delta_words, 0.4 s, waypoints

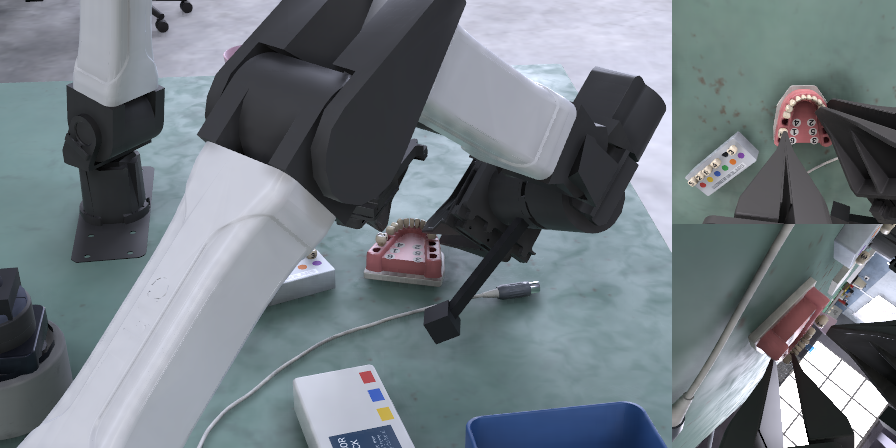R 79 469 839, -41 39 83, -76 -65 -7, 17. L 28 448 830, 2 99 12, 90 3 -44, 0. Camera 1359, -1 48 88, 100 3 0

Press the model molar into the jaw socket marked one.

R right 0 close 1 L left 1 down 7 tipaway 0 open 1
